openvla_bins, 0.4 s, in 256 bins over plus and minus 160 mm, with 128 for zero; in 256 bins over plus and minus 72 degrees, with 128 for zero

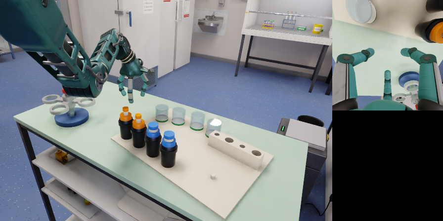R -141 -64 948, -4 88 48, -86 21 -46, 72, tips 0 -44 153, 38 22 152, -38 22 152. Base. Camera 528, 3 -88 -48

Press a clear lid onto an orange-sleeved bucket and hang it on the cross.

197 144 138 127 137 133 124 128 128 128 128 128 128 128 128 128 128 128 128
